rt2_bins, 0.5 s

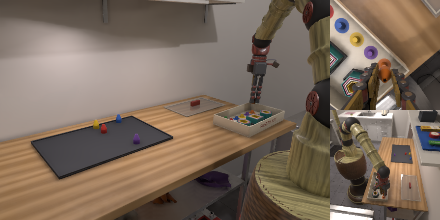R 288 -663 84, 0 1 -100, 42 -91 -1, 22. Base. Camera 136 634 446, 41 -85 -33, -90 -45 2

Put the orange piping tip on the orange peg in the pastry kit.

0 126 130 96 128 128 128 231 128 128 128
